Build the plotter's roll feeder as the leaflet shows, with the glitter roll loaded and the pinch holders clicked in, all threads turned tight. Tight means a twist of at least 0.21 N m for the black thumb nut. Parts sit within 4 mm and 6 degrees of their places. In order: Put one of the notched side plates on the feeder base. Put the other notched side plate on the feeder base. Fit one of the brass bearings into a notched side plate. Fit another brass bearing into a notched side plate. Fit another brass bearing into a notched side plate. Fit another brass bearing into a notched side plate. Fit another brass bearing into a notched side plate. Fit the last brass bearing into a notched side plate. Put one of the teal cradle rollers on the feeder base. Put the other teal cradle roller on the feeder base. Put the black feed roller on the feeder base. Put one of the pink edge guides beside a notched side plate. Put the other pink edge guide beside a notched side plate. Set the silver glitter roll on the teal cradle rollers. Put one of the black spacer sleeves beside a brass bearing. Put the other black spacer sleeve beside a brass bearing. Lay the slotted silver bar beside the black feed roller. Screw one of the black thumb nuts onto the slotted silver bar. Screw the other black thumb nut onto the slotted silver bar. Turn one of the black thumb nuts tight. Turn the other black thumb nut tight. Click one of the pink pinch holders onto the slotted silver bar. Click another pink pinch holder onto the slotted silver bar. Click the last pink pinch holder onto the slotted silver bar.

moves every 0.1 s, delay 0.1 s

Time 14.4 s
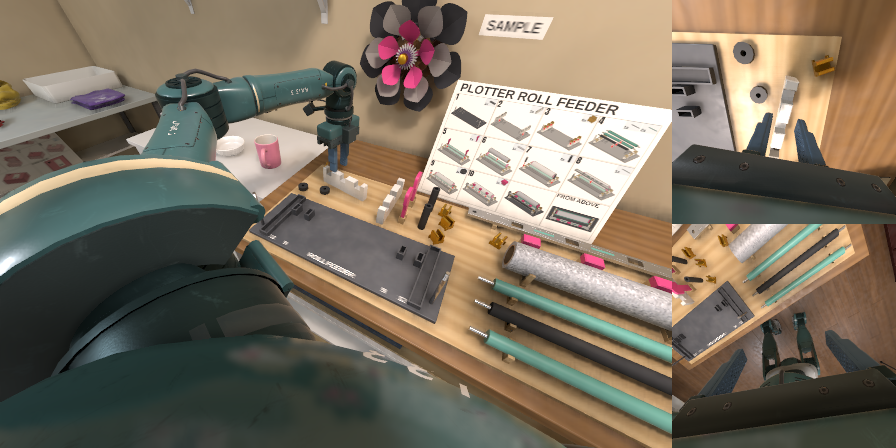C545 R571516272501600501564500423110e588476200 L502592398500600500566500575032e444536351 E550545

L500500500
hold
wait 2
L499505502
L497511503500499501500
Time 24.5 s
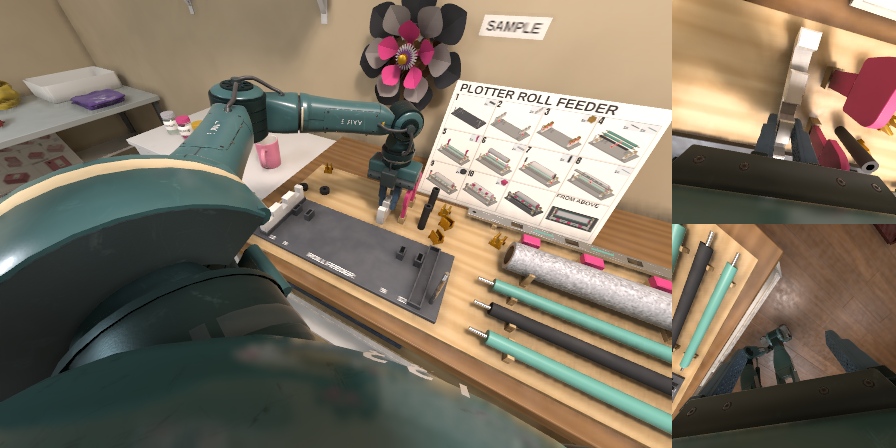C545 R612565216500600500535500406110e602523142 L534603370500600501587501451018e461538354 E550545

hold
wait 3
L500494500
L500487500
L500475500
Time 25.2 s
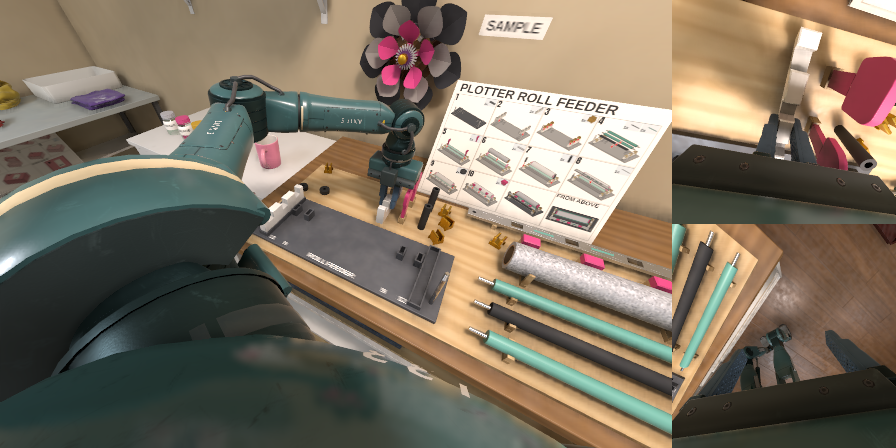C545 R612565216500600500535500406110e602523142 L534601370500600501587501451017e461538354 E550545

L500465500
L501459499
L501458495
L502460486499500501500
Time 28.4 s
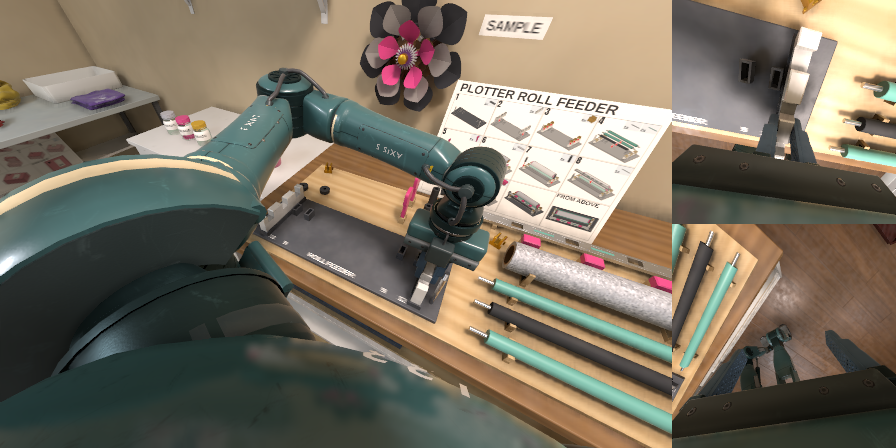C545 R612565216500600500535500406110e602523142 L543599313498600499587501450017e481535353 E550545

L500503499
hold
hold
hold
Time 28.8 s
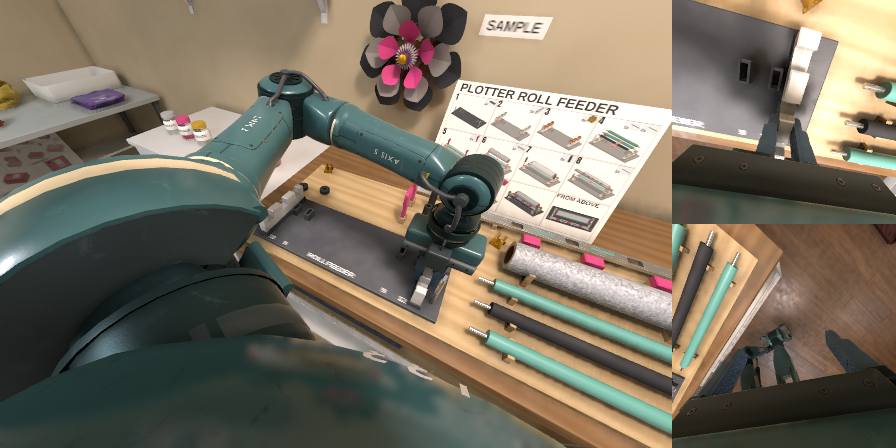C545 R612565216500600500535500406110e602523142 L543600313500600501587501450017e481536353 E550545

hold
L500502500500500500510
L500502500500500500508
hold
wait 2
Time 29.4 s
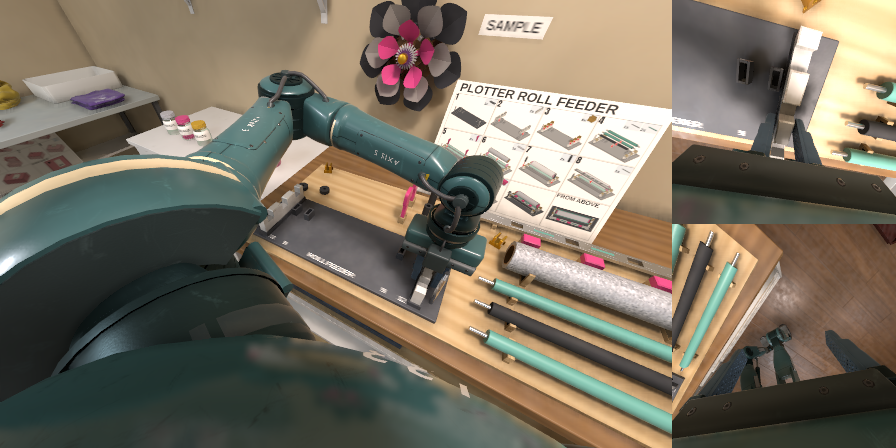C545 R612565216500600500535500406110e602523142 L543600313500600501587501450025e481536353 E550545

hold
L500492500
L500484500
L500475500
L500472501
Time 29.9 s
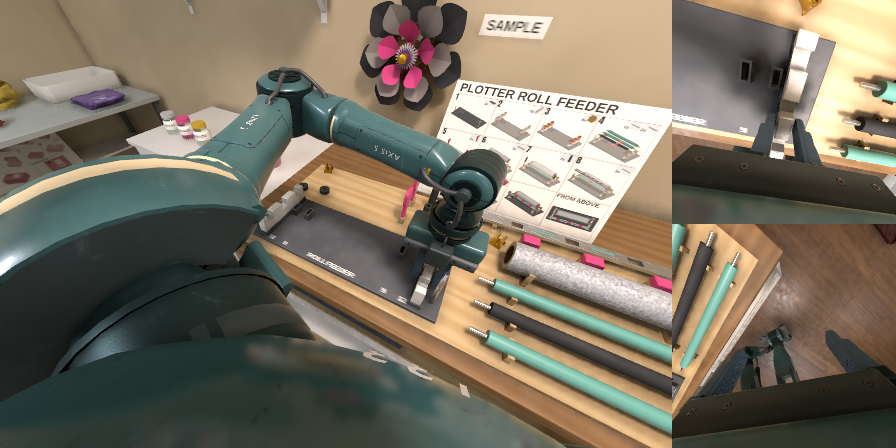C545 R612565216500600500535500406110e602523142 L543597313500600501587501450025e481534353 E550545

L502479503
L504489507500501500500
L509496518
L516499529500502500500e499497500
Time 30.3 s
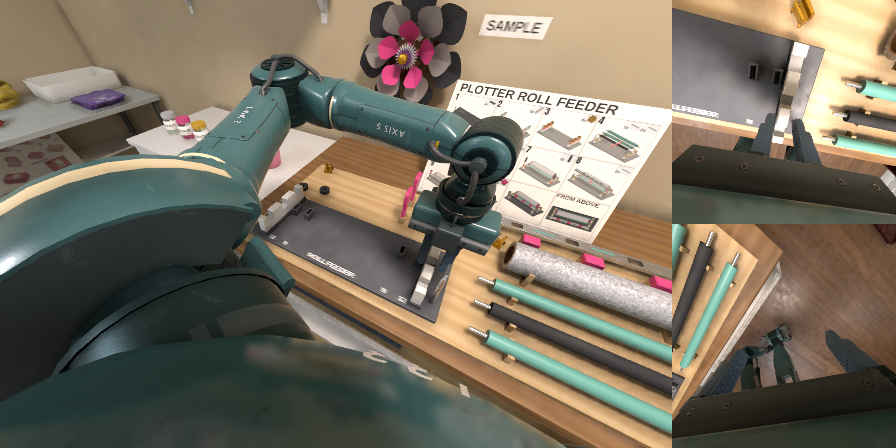C545 R612565216500600500535500406110e602523142 L544588315500600501587501450025e480531353 E550545

L523501541500503500500
L527500549500503500500
L529500554500503500500
L529500555500504499500
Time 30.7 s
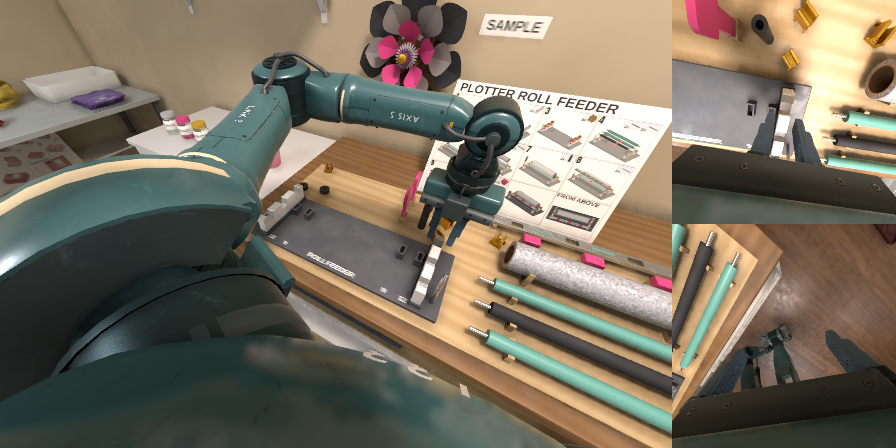C545 R612565216500600500535500406110e602523142 L554588334499600501585501447025e483531353 E550545

L530501556500504499500
L530501555501503500500
L527500549501503500500
L523500541501503499500
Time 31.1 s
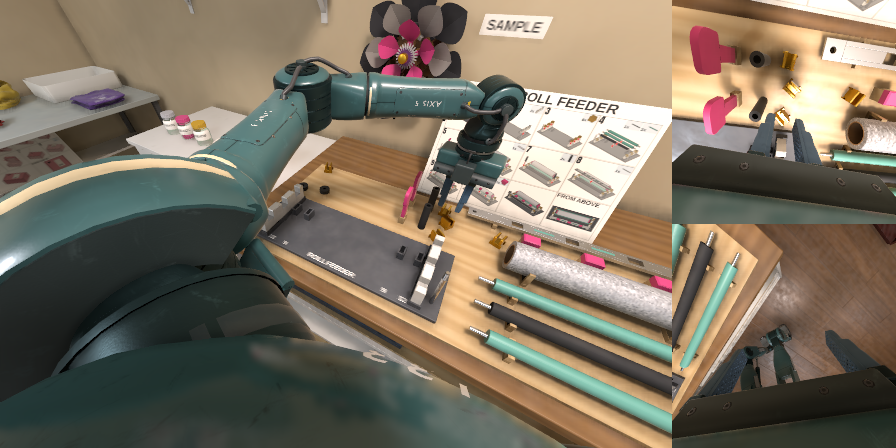C545 R612565216500600500535500406110e602523142 L565588355499600500582501443025e490532351 E550545

L516500530
L510500518
L505500508
L502500502500501500500
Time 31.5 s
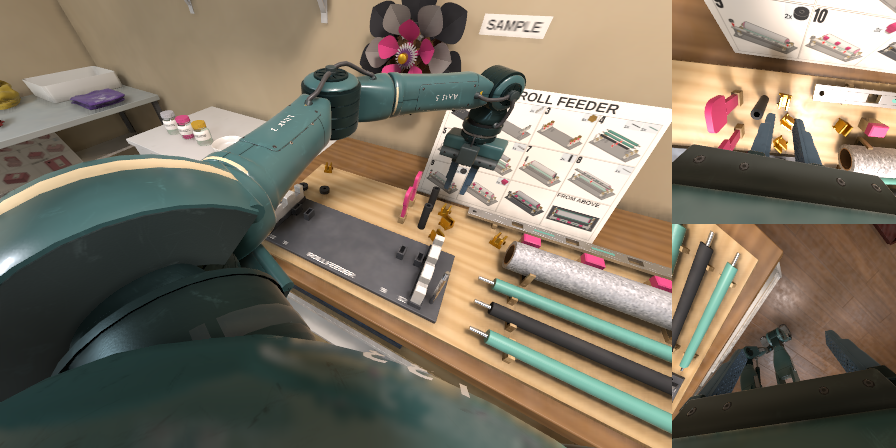C545 R612565216500600500535500406110e602523142 L572588368500600500580500441025e500533348 E550545

hold
hold
hold
hold
hold
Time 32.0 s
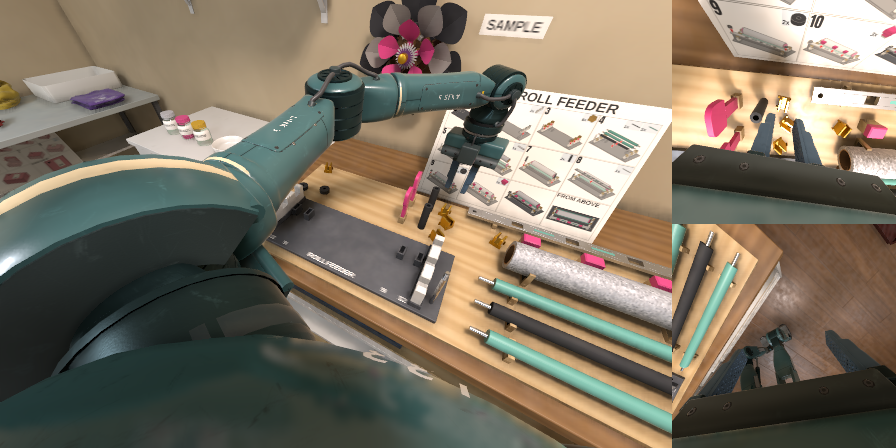C545 R612565216500600500535500406110e602523142 L573588368500600500580500440025e500533347 E550545

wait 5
L500508501
L500515502
L500521501
L501522500
